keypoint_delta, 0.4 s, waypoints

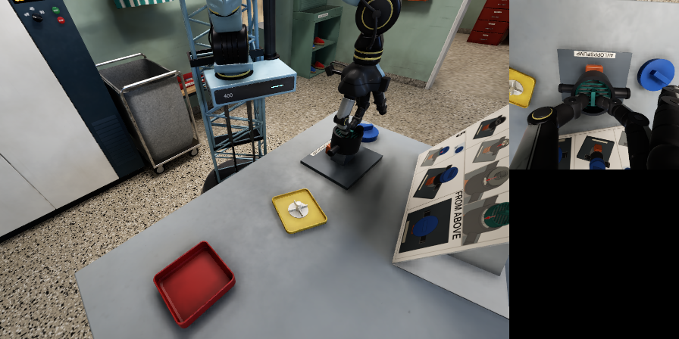R 250 374 580, 0 100 0, 75 0 66, 10, tips 0 -21 174, 30 118 163, 0 12 175, -30 123 159. Camera 505, -4 67 74, 100 6 0

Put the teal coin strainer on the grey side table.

R500508500497500497504500503t500502501i500507494m500504503r500502498
